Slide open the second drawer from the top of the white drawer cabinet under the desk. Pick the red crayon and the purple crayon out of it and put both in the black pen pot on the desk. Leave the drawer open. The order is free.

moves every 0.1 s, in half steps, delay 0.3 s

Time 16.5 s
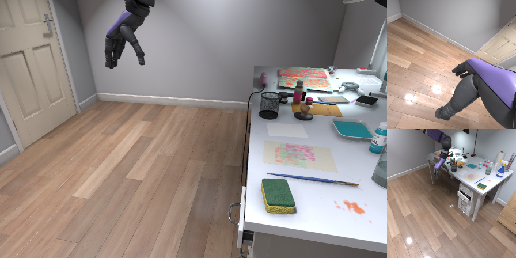C529 R448545431508597479408516536093t515490622i521603619m504605623r487605619l472601598e459459493

hold
R500502500500498500500
R505506499499494502500
R516514500500484504500
R529522498501472505500
R538528499500462507500
R549534499498450511500
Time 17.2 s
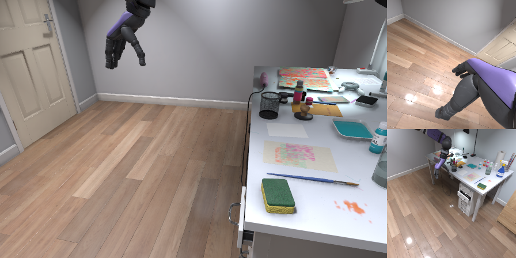C529 R449546431508597479407515533093t515490622i521603619m504605623r487605619l472601598e459460494

R559544502498442515500
R571546505497434517500
R584546507496426519500
R591550519494420522500
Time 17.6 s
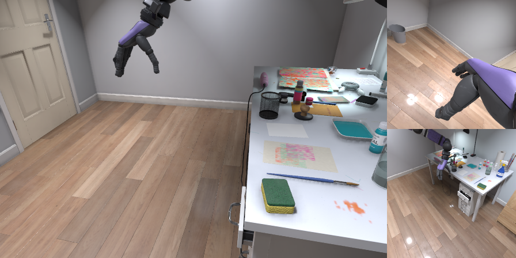C529 R458553431508598482400508502093t515490622i521603619m504605623r487605619l472601598e463467500

R599546525490416524500
R603542537488414528500
R609536547485412530500
R610530557479412532500
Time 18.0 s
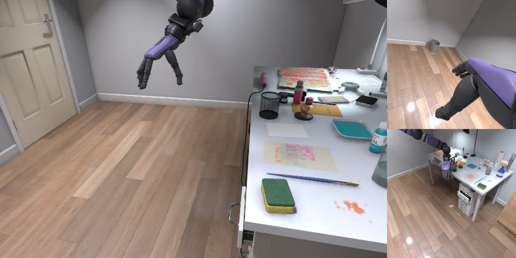C529 R475563433503598482414493449093t515490622i521603619m504605623r487605619l472602598e466480514

R605522571476414533500
R601512580473418530500
R594504590470424527500
R583496595467428525500
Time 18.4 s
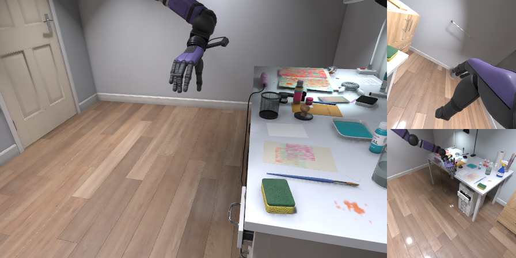C529 R498570444495595470466470411093t515490622i521603619m504605623r487605619l472602598e464496533

R573490596466434522500
R560484595466442519500
R549480591468450516500
R538480585471456511500
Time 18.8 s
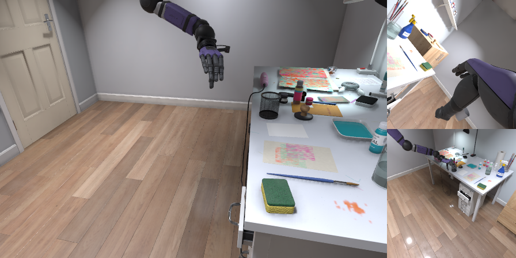C529 R517569462498585448524449417093t515490622i521603619m504605623r487605619l472602598e453508550

R529480573474464508500
R520482560478472506500
R513484545484480504500
R506490529490486501500
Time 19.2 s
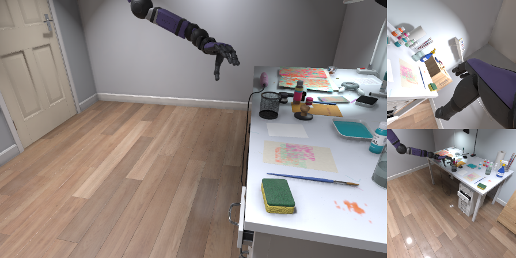C529 R527565480511572431555438444093t515490622i521603619m504605623r487605619l472602598e441515560

R504494514496494500500
hold
hold
hold
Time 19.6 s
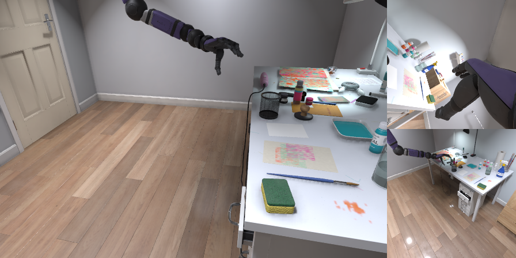C529 R530562488519564426563434459093t515490622i521603619m504605623r487605619l472602598e434517564

hold
B500496500
B500486500
B500471500
B500457499
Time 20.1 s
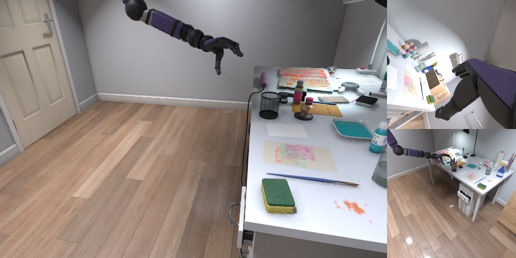C529 R530561488519564426563434459093t515490622i521603619m504605623r487605619l472602598e434517564

B500447499
B500442499
B499442499
B499446499
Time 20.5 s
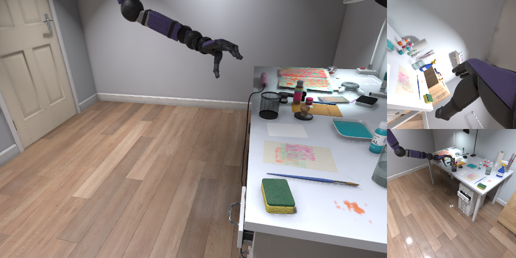C529 R527561475519564426563434459093t515490622i521603619m504605623r487605619l472602598e431517553

B500454500
B501466500
B500481500
hold
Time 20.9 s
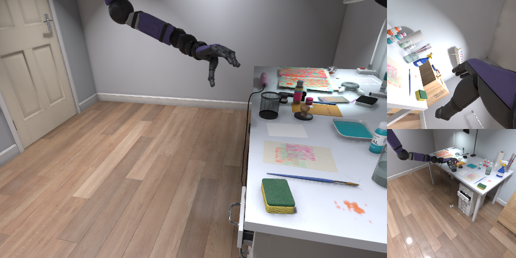C529 R521562451519564426563434459093t515490622i521603619m504605623r487605619l472602598e426517529

hold
hold
hold
hold
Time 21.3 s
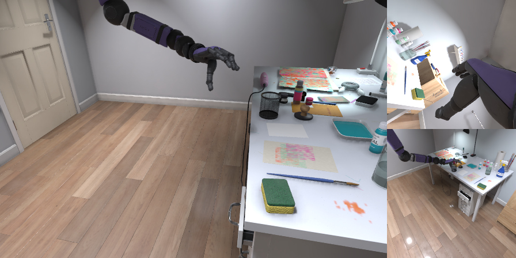C529 R519562444519564426563434459093t515490622i521603619m504605623r487605619l472602598e423517520

hold
R500502500
R500508500e500508500
R500516500e500518500
R500526500e500528500
R500536500e500536500
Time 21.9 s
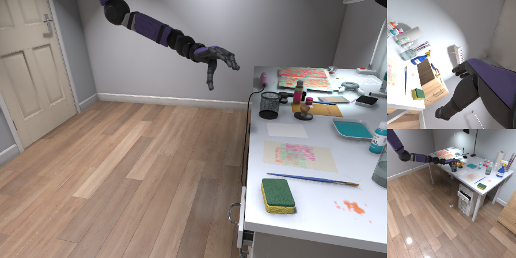C529 R520562444519564426563434459093t515490622i521603619m504605623r487605619l472602598e424517520

R500544500e500542500
R500552500e503542499
R500552500e505542499
R500546500e500542500
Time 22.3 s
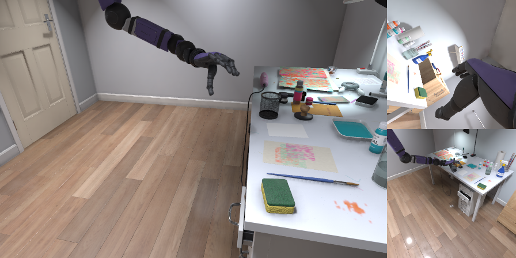C529 R520567444519564426563434459093t515490622i521603619m504605623r487605619l472602598e424522520

R500544500e500542500
R500540500e498542499
R500540500e500542500
R500542500e500542500
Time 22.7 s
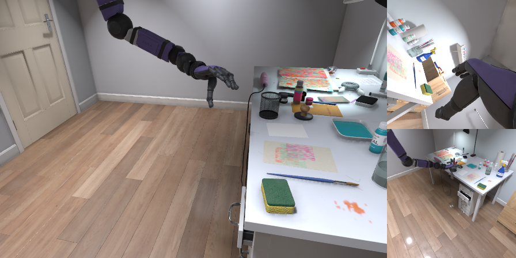C529 R520579444519564426563434459093t515490622i521603619m504605623r487605619l472602598e425533520

R500542500e500542500
R500542500e500542500
R500542500e497542501
R500542500e500542500
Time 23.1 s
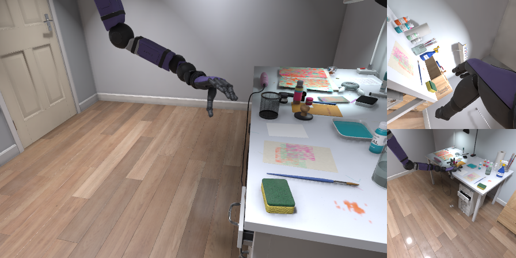C529 R520587444519564426563434459093t515490622i521603619m504605623r487605619l472602598e425540520

R500540500e498542499
R500542500e500542500
R500544500e500542500
R500542500e500542500
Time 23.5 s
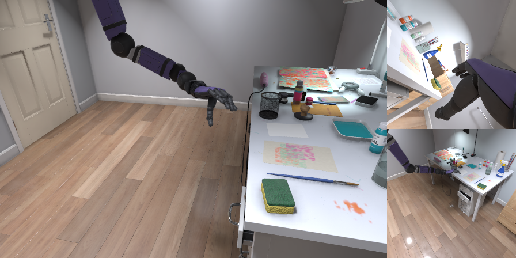C529 R520596444519564426563434459093t515490622i521603619m504605623r487605619l472602598e425549520

R500540500e498542499
R500540500e497542501
R500542500e498542499
R500542500e498542499
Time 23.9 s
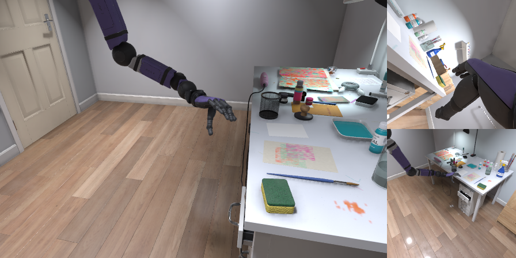C529 R520605444519564426563434459093t515490622i521603619m504605623r487605619l472602598e425558520

R500540500e497542501
R500542500e500542500
R500540500e497542501
R500532500e495544501
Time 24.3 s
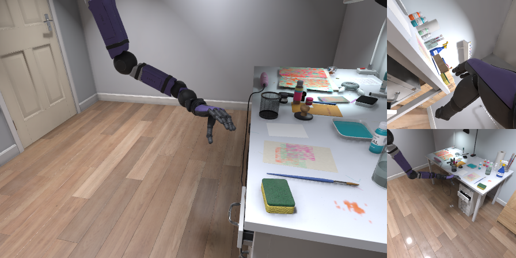C529 R520614444519564426563434459093t515490622i521603619m504605623r487605619l472602598e425567520

R500524500e495536501
R500514500e497520501
hold
hold
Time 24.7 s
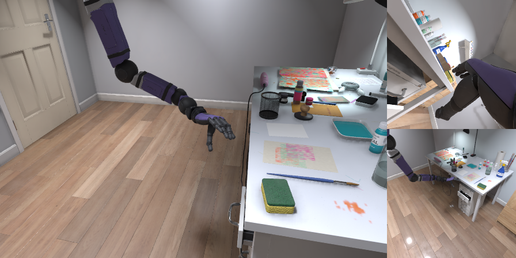C529 R520622444519564426563434459093t515490622i521603619m504605623r487605619l472602598e424577520

hold
R500504500
R500512500e500512500
R500522500e500524500
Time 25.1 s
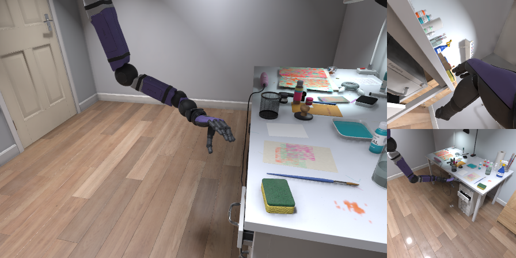C529 R520624444519564426563434459093t515490622i521603619m504605623r487605619l472602598e424579520

R499532502e497534501
R500540500e500538500
R500548500e503542499
R500554500e505542499
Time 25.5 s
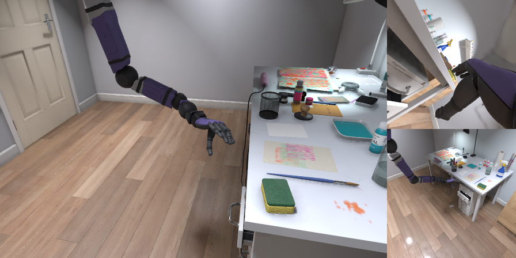C529 R520627444519564426563434459093t515490622i521603619m504605623r487605619l472602598e424581520

R500552500e503542499
R500544500e500542500
R500542500e500542500
R500542500e500542500
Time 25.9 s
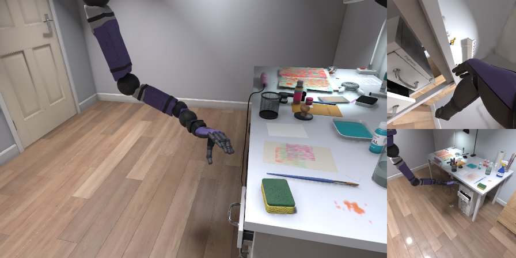C529 R520638444519564426563434459093t515490622i521603619m504605623r487605619l472602598e424590520

R500540500e498542499
R500540500e500542500
R500542500e500542500
R500544500e500542500
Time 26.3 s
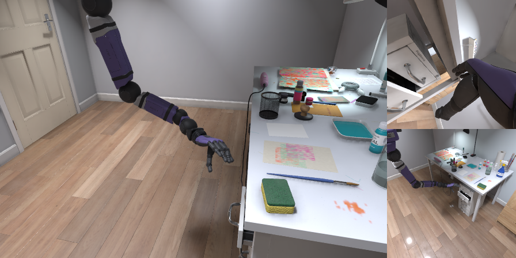C529 R520647444519564426563434459093t515490622i521603619m504605623r487605619l472602598e425599520

R500540500e498542499
R500542500e500542500
R500544500e500542500
R500542500e500542500
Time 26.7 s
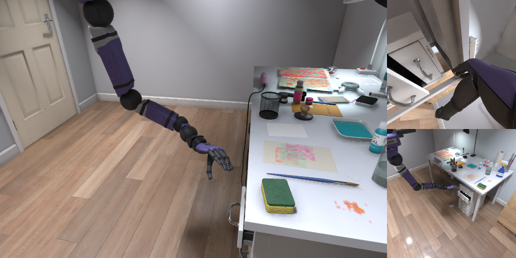C529 R520656444519564426563434459093t515490622i521603619m504605623r487605619l472602598e425608520

R500540500e500542500
R500542500e500542500
R500542500e498542499
R500542500e500542500
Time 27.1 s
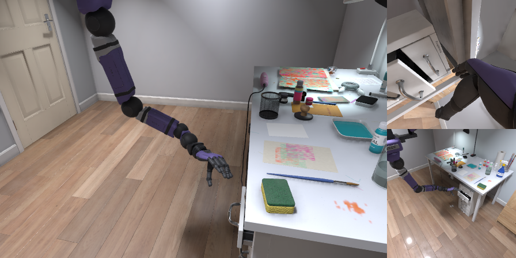C529 R520665444519564426563434459093t515490622i521603619m504605623r487605619l472602598e425617520

R500542500e500542500
R500542500e500542500
R500540500e498542499
R500540500e498542499
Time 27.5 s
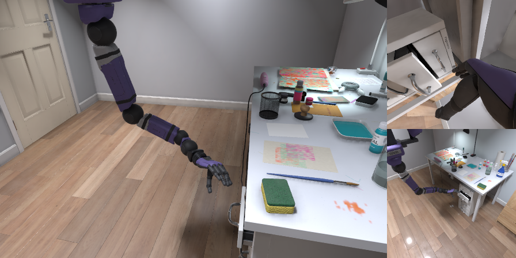C529 R520674444519564426563434459093t515490622i521603619m504605623r487605619l472602598e425626520

R500538500e497542501
R500530500e495544501
R500520500e495532501
R500510500
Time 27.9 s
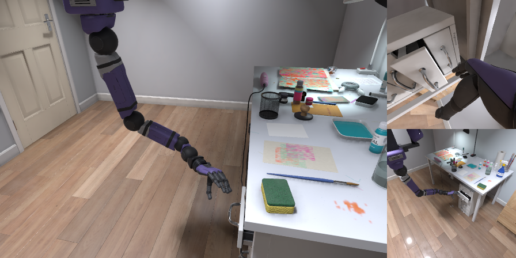C529 R520683444519564426563434459093t515490622i521603619m504605623r487605619l472602598e424635520

R500502500
hold
hold
R506506494t500501500i500499501m500498500r500498500l500499501
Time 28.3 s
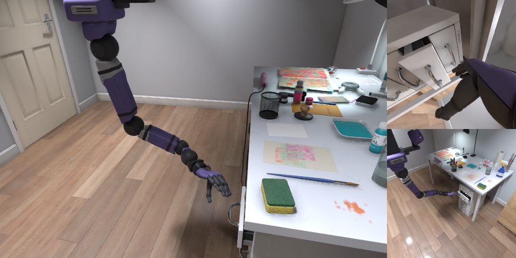C529 R520686444519564426563434459093t515490622i521603619m504605623r487605619l472602598e424642520

R514510487t500510500i500491503m500490500r500490500l500493504
R520512482t500512500i500489503m500488500r500488500l500492504
R521512480t500511500i500489503m500488500r500489500l501491504
R521514480500498500500t500511500i500489502m500488500r500489500l501491503
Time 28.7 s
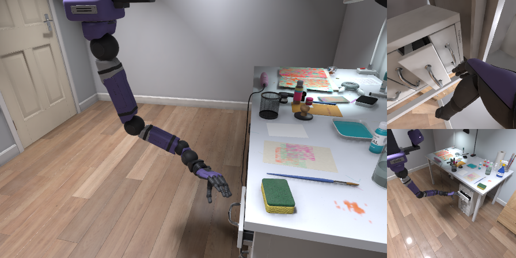C529 R520687444519564426563434459093t515491622i521603619m504604623r488604620l472601599e424641520

R521514480t500511500i500490501m500488500r500489500l500493503
R519516479t500510500i500487500m500488500r500490500l500494502
R517516480t500507500i500490500m500488500r500489500l500494502
R517518480t500505500i500490500m500488500r500489500l500491502
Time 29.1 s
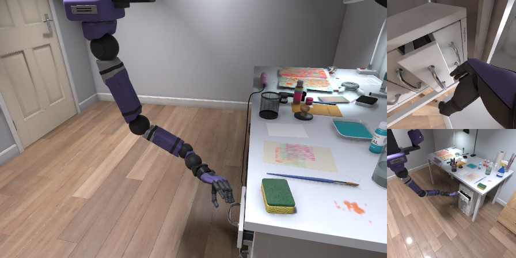C529 R525690439519564426563434459066t515506622i521588623m504588623r488588620l472589604e431639517

R515518479t500505500i500490500m500495500r500488500l500491502
R514518480t500507500i500494500m500494500r500494500l500490501
R510514483t500508500i500496500r500496500l500492501
R505508491t500508500i500498500
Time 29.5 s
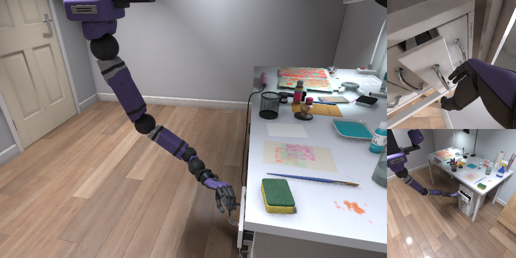C529 R529693435519564426563434459043t515515622i521574623m504573623r488575620l472580607e439636514

Rt500501499i500496499m500498499
R499502502t501512496i500492498m500495498
Rt500504499i500498500m500499500
Rt501512498i500496500m500498500
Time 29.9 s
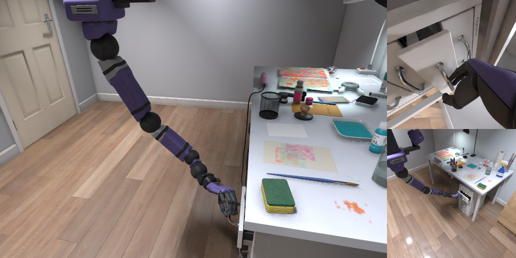C529 R531696432519564426563434459029t515524622i521568623m504568623r488569620l472571608e446633511

Rt499498502i500503501m500499501r500495500
R501502498t499500501i500498500m500496500r500494500l501498500
R502504497t499500502i500498500r500493500
Rt500503500m500501500r500493500l500499500
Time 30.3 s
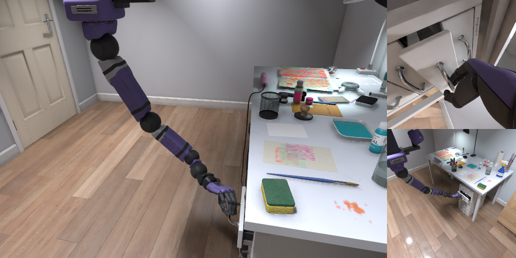C529 R531696432519564426563434459016t516533620i521563622m504566622r488568620l472570608e446633511

Rt500504500i500497499m500501500r500494500
Rt500505500i500497499r500493499
Rr500493499l500504500
Rt500503500i500501500r500499499
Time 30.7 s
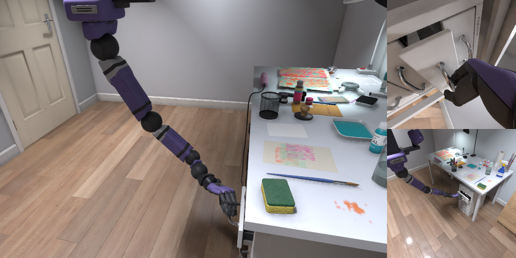C529 R531696432519564426563434459015t515533622i521561623m504564623r488560620l472569608e447632510

R496502500t500504500i500502501
R493502500t500504500l500503500
R493502500t500504500i500500501
R492500502501500503500t500504500i500498500
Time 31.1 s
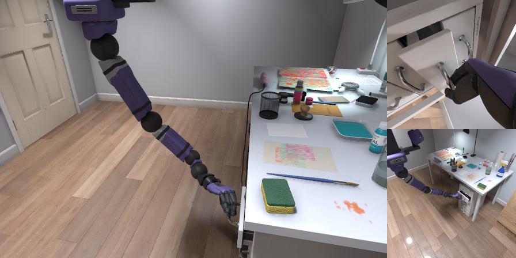C529 R531696432519564426563434459009t515538622i521560622m504565623r487557620l472573608e447632510

R489500503t500504500i500496499m500499500
R482500503t500499500i500495499
R482500503502502501500t500500499i499500500
R479502504t501514493i499494498m500494497r500499500
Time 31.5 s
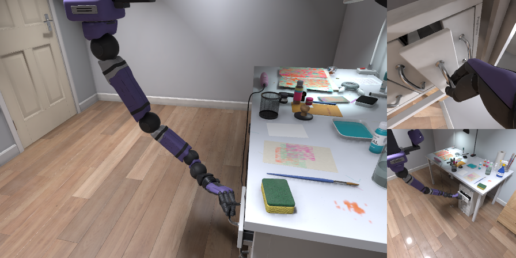C529 R530696432519565426564435459006t515541622i521560622m504567623r487557619l472575608e445633511

R476502505501502503500t503526486i499487496m500490496r501497499l500499500
R475502504t505532480i499482493m500487495r501496499
R474500506t504530482l500498500
R471500506502502501500t504529482l500497500
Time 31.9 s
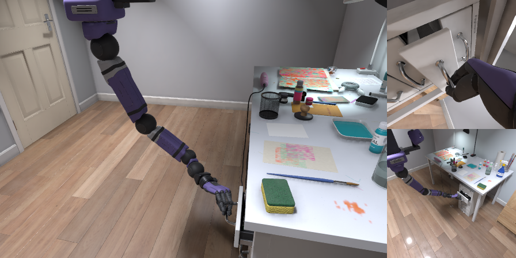C529 R526696433518565426564436458004t516543621i520558622m504567623r487556619l472575608e440636512

R469500505502502504500r500501500
R466498506502502504500l500497500
R464498507
R461498507501502503500r500499500l501497500
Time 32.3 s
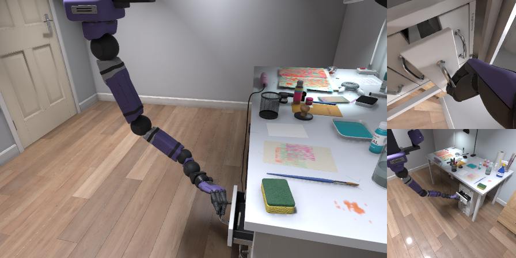C529 R521696434516566427565437457001t515545621i518555621m503566623r488553618l472572608e433638514

R458498508502502504500
R457498507502502504500
R454500508502504504500r500501500l500498500
R453500510502504504500
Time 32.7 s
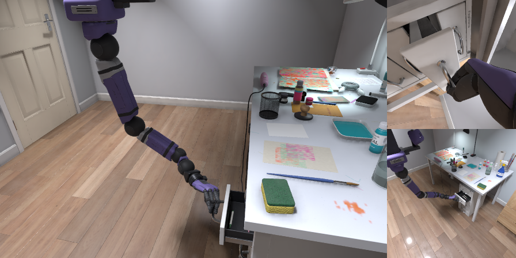C529 R513696436513567427566439456001t515544621i518555621m503566623r488554618l473568608e425641517

R451500509504502505500
R448500509504502505500r500499500l500498500
R444500509504504505500
R443500511504504505500
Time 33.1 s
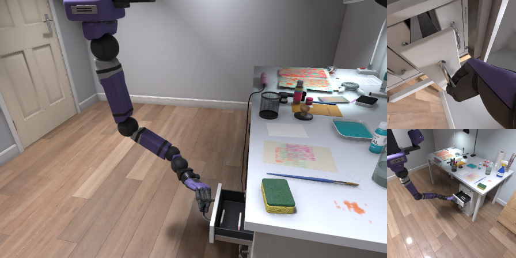C529 R504696438510569428567442454001t515544621i518555621m504566623r488554618l473566608e416643520

R440500512504504505500t504529482r500501500l500498500
R440500512504504505500
R443500511504504505500
R447500508504504505500r500499500l500498500
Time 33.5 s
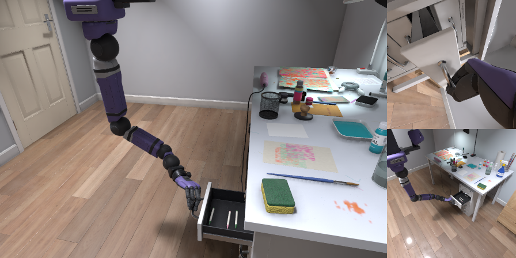C529 R493696440507571430569446452001t515544621i518555621m504566623r488553618l473565608e406644524

R451500509504504505500
R455500506504504505500
R459500506r500501500l500498500
R465500505502502504500
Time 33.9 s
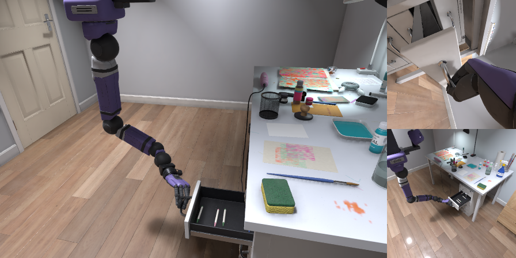C529 R481696443503572431570449449001t514544621i518555621m504567623r488554618l473562608e396643527

R467500504502502504500
R473500503r500499500l500498500
R476500502502504501500
R479500500502504501500
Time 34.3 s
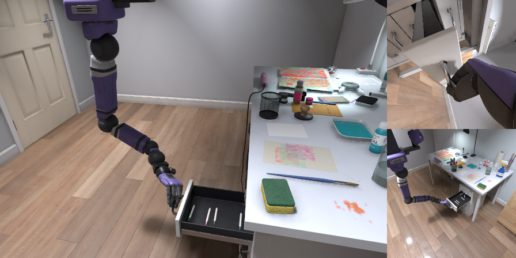C529 R473696445500574432571452448001t514544621i518555621m504567623r488554618l472560608e389642530

R484500500m500487495r500501500
R489500498502502501500
R492500498
Rt505528483r500499500
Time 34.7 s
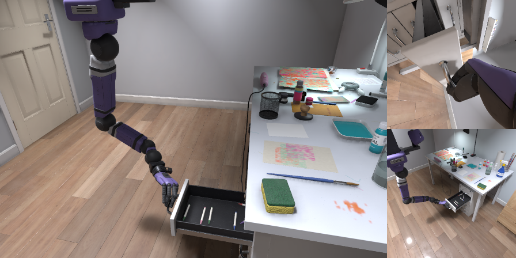C529 R469696446499574433570453447001t514545621i518555621m504567623r488553618l472559608e385641532

hold
hold
R497498498t502515493i502492498m500493498
R496496500t500501500i500501500m500501500r500501500
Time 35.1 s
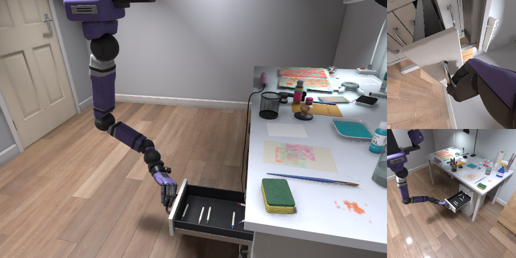C529 R468696446498574433571453447001t513545621i518554620m503567623r488553618l472558608e384641532

Rt500499500i499501500m500501500r500503500l500502500
Rt500498499i499503500m500503500r500504500l500504500
R501498498t500498499i499506501m500504500r500505500l500505500
R500496500t500490500i500506500m500506500r500508500l501506500
R497486512t501486500i502509501m500504500r500509501l500508500
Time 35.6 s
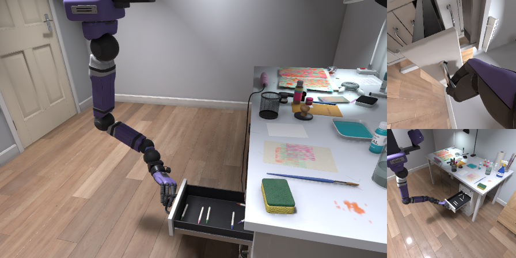C529 R467696446498574433570453446005t514542622i518556621m503569623r488554618l472559608e384641532

R493472519501502498500i503506500m501500500r499508501
R494444510504508493500t501494500i503503500m501496500
R503418490505516487500i502501500m500494500
R524410467508520482500t500500501m500495500r500501500
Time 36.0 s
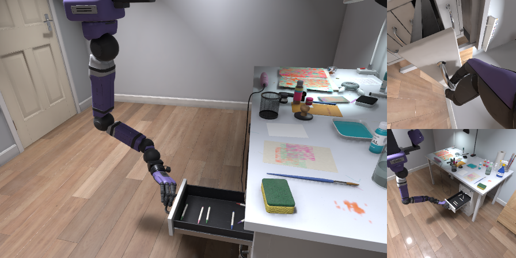C529 R467695447498574433570453446020t514533621i517563623m503574623r488563618l473566608e383641532

R547420451512522479500r500501500
R572448447516518484500
R594474453518512489500
R603490458519510495500
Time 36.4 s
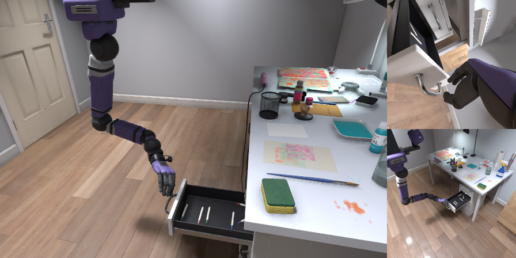C529 R468680446498577436560450438025t515527621i521567623m504569623r487567619l472570608e383641531

R605496462521508500500i500501500
R608498461523506504500
R608498461525506505500
R605498462526506508500
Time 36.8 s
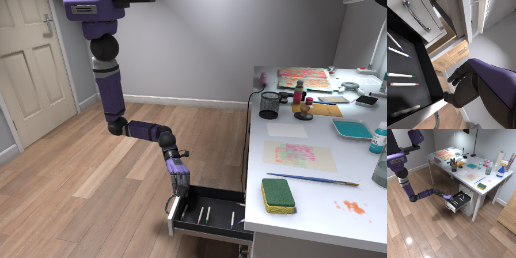C529 R486673436499585447548454426025t515527622i521567623m504568623r487568619l472570608e406644523

R597498464526506511500
R573498473521504512500
R545498482514504508500
R516500496507502504500
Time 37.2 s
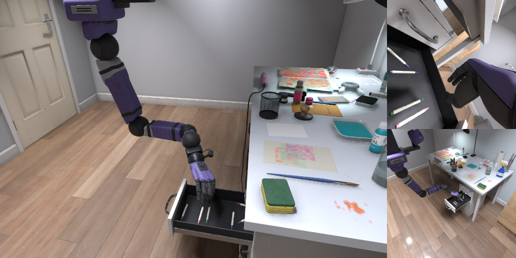C529 R509673428493593463546470416025t515527622i521568623m504568623r487568619l472570608e435637512

R503500499
hold
hold
hold
